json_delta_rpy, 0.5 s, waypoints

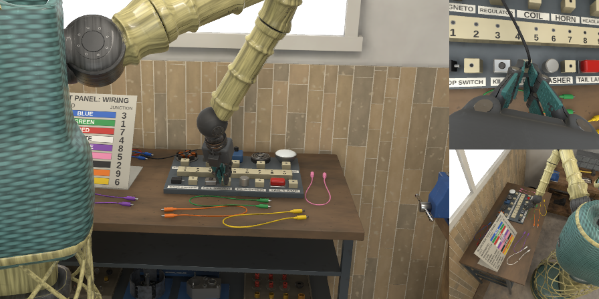R 439 -570 64, 43 -23 -87, -47 -88 0, 11. Base. Camera -1227 -275 775, 92 -16 -35, -17 -99 2

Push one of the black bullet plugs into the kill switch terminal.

{"arm": {"position": {"x": -0.8, "y": -0.3, "z": -11.3}, "rotation": {"roll": 0.7, "pitch": 0.8, "yaw": 0.1}, "grip": 0.00}}
